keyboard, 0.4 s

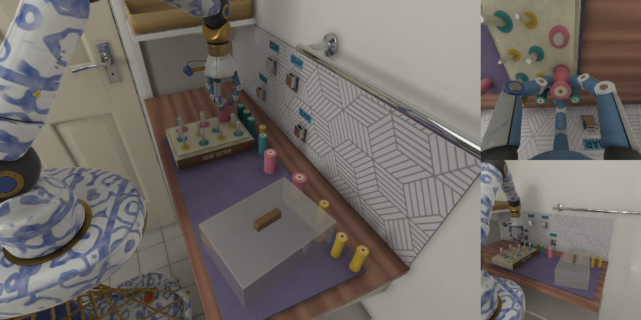R -66 407 734, 0 100 0, 18 0 98, 28, tips 0 -22 146, 19 10 146, -19 11 145. Base. Camera 523, -2 66 75, 100 3 0

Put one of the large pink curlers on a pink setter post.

> f4 z7 thumb 0 -10 2 index 12 8 4 middle -12 6 4
